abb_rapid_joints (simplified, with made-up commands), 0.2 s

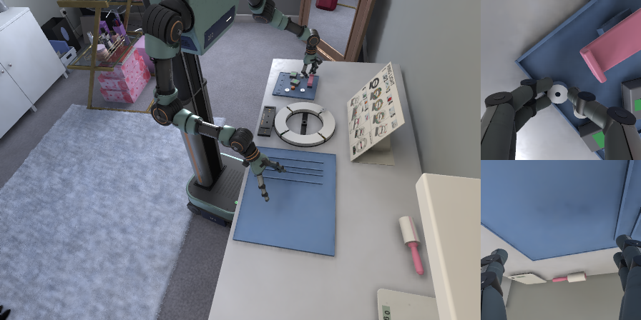R joints -13 10 101 9 -54 -88, 470 -290 137, 55 0 -83, 0 100 0, 126, tips 0 -75 146, 12 74 147, -12 74 147. L joints 0 40 49 48 -59 33, 318 589 29, 0 0 -100, -47 -88 0, 17, tips 0 16 145, 12 -17 147, -12 -18 146. Torso joints 880. Base. Camera 736 -923 1121, -35 54 -77, 89 46 -8
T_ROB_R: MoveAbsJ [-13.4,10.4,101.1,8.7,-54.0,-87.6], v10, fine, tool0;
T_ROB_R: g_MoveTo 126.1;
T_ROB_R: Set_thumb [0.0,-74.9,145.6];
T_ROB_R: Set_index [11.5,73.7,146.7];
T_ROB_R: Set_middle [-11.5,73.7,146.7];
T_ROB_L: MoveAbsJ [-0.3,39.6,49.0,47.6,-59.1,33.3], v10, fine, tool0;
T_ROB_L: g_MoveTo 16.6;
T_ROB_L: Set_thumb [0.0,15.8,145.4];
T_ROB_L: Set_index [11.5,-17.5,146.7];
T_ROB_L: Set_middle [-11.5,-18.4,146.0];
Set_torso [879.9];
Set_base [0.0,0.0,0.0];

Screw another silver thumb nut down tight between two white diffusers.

T_ROB_R: MoveAbsJ [-13.5,10.5,101.2,8.7,-54.0,-87.6], v10, fine, tool0;
T_ROB_R: Set_index [11.5,73.6,146.8];
T_ROB_R: Set_middle [-11.5,73.6,146.8];
T_ROB_L: MoveAbsJ [-4.3,42.3,56.1,49.6,-61.5,37.0], v150, fine, tool0;
T_ROB_L: g_MoveTo 1.7;
T_ROB_L: Set_thumb [0.0,5.8,141.4];
T_ROB_L: Set_index [11.5,-8.4,143.7];
T_ROB_L: Set_middle [-11.5,-11.4,144.0];
